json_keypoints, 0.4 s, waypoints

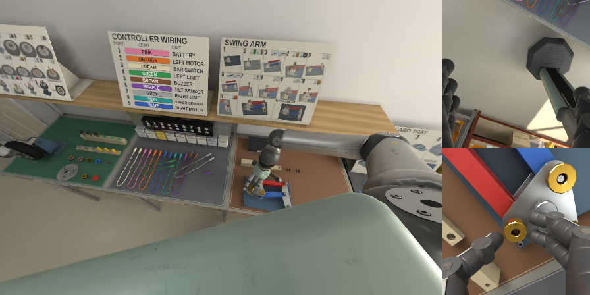R 377 -278 887, -1 0 -100, -61 79 0, 27, tips 0 -23 145, 23 21 147, 0 21 147, -23 102 129. L 361 428 1402, 0 0 -100, 0 -100 0, 126, tips 0 76 145, 23 -74 147, 0 -74 147, -23 -74 147. Base. Head -13 56. Camera 123 -16 1637, 54 -13 -83, -22 -97 0
{"right": {"points": [378.4, -277.7, 1007.4, 391.9, -296.5, 887.3, 363.0, -259.4, 887.5], "thumb": [0.0, -23.4, 144.8], "index": [23.0, 21.1, 146.6], "middle": [0.0, 21.3, 146.5], "ring": [-23.0, 102.2, 129.3]}, "left": {"points": [361.4, 428.2, 1521.9, 361.2, 355.1, 1402.0, 361.1, 501.2, 1401.9], "thumb": [0.0, 75.7, 144.9], "index": [23.0, -74.0, 146.5], "middle": [0.0, -74.0, 146.5], "ring": [-23.0, -74.0, 146.5]}, "base": [0.0, 0.0, 0.000], "head": [-0.227, 0.976]}

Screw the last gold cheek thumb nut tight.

{"right": {"points": [377.2, -278.0, 1007.7, 388.2, -291.5, 887.7, 366.7, -263.7, 887.7], "thumb": [0.0, -17.3, 144.7], "index": [23.0, 14.4, 146.7], "middle": [0.0, 14.6, 146.5], "ring": [-23.0, 102.6, 128.9]}, "left": {"points": [361.3, 428.3, 1522.0, 361.1, 354.9, 1402.1, 361.1, 501.0, 1401.8]}, "base": [-0.1, 0.2, 0.000], "head": [-0.225, 0.976]}
